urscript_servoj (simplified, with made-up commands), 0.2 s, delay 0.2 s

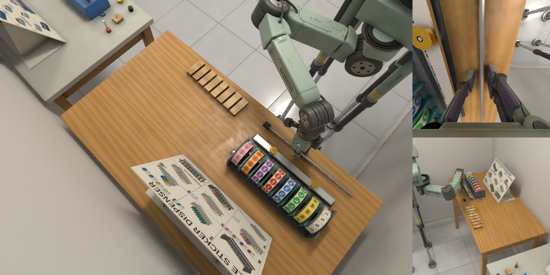R joints 66 107 -82 132 -68 76 155, 574 56 27, 0 17 -98, -100 -1 0, 26. Torso joints 585. Base. Camera 979 15 904, -22 -26 -94, -70 72 -3
servoj([1.1574, 1.8614, -1.4315, 2.2974, -1.1844, 1.3235, 2.6990])
rq_move(200)
set_torso([0.585])
set_base([0.000, 0.000, 0.0000])

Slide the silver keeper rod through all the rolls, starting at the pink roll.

servoj([1.1614, 1.8582, -1.4398, 2.3040, -1.1944, 1.3165, 2.6993])
rq_move(255)
set_base([0.000, 0.000, 0.0001])
